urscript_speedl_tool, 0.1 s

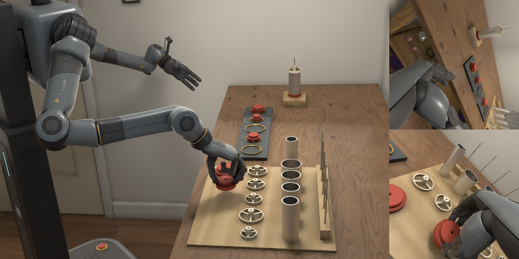R 31 753 1327, 0 100 -1, 100 0 3, 42, tips 17 16 124, 26 73 124, 6 76 124, -13 41 58. L -86 684 2090, 28 -3 -96, -71 -68 -18, 96, tips 17 13 122, 29 -106 123, 6 -107 125, -18 -107 121. Base. Camera 821, -3 41 91, 100 8 0

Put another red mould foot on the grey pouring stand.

speedl(in_tool([0.207, 0.097, -0.011, 0.01, -0.01, -0.30]), a=5) # right
rq_move(184) # right
set_thumb([0.000, 0.000, 0.000]) # right
set_index([0.000, 0.000, 0.000]) # right
set_middle([0.000, 0.000, 0.000]) # right
set_ring([0.000, 0.000, 0.000]) # right
speedl(in_tool([0.000, 0.000, 0.000, 0.00, 0.00, 0.00]), a=5) # left
rq_move(0) # left
set_thumb([0.000, 0.000, 0.000]) # left
set_index([0.000, 0.000, 0.000]) # left
set_middle([0.000, 0.000, 0.000]) # left
set_ring([0.000, 0.000, 0.000]) # left
set_base([0.000, 0.000, 0.00])
